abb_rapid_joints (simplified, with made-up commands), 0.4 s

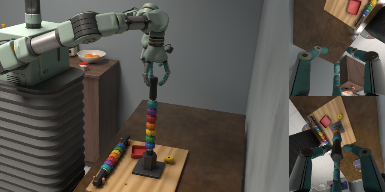R joints 116 -4 -109 57 -91 107 -108, 549 61 422, 0 0 -100, 65 -76 0, 37, tips 0 -27 146, 23 14 146, -23 13 146. L joints 106 58 -84 114 -136 141 -112, 433 335 407, 6 14 -99, -40 -90 -15, 57, tips 0 37 147, 32 -18 147, -32 -18 147. Torso joints 429. Base. Camera 1036 -1240 925, -35 86 -38, 92 39 5
T_ROB_R: MoveAbsJ [115.9,-4.4,-108.5,57.3,-91.5,107.0,-108.1], v10, fine, tool0;
T_ROB_R: g_MoveTo 37.4;
T_ROB_R: Set_thumb [0.0,-26.8,146.3];
T_ROB_R: Set_index [22.7,13.6,146.1];
T_ROB_R: Set_middle [-23.3,13.3,146.4];
T_ROB_L: MoveAbsJ [105.8,58.3,-83.7,114.3,-136.1,140.6,-111.9], v10, fine, tool0;
T_ROB_L: g_MoveTo 57.4;
T_ROB_L: Set_thumb [0.0,37.2,146.8];
T_ROB_L: Set_index [31.6,-18.0,146.8];
T_ROB_L: Set_middle [-31.6,-18.4,146.8];
Set_torso [429.2];
Set_base [0.0,0.0,0.0];

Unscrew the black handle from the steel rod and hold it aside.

T_ROB_R: MoveAbsJ [115.7,-4.4,-108.1,57.3,-92.2,107.2,-43.9], v10, fine, tool0;
T_ROB_R: g_MoveTo 37.6;
T_ROB_R: Set_thumb [0.0,-26.0,146.3];
T_ROB_R: Set_index [22.8,13.7,146.1];
T_ROB_R: Set_middle [-23.5,13.0,146.3];
T_ROB_L: g_MoveTo 57.9;
T_ROB_L: Set_index [31.9,-18.1,146.9];
T_ROB_L: Set_middle [-31.8,-18.7,146.9];
Set_base [0.0,0.1,0.0];
